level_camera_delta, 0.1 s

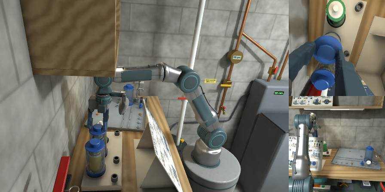R -152 526 759, -1 100 0, 100 1 0, 53. Base. Camera 720, 3 42 91, 100 -7 0

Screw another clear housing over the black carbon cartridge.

R496500512501444500500 B500500500
